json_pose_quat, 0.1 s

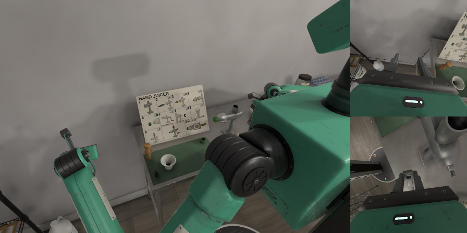R 465 -222 138, -1 37 -93, 97 -22 -10, 26. L 483 622 248, 82 -2 -57, -3 -100 0, 51. Base. Camera -123 471 796, 74 -29 -60, -37 -93 -1
{"right": {"position": [0.465, -0.222, 0.138], "rotation": [0.153, -0.774, -0.604, -0.114], "gripper": 0.026}, "left": {"position": [0.483, 0.622, 0.248], "rotation": [0.007, 0.886, -0.012, 0.464], "gripper": 0.051}, "base": [0.000, 0.000, 0.000]}

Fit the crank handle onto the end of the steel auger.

{"right": {"position": [0.487, -0.239, 0.166], "rotation": [0.270, -0.774, -0.543, -0.180], "gripper": 0.012}}
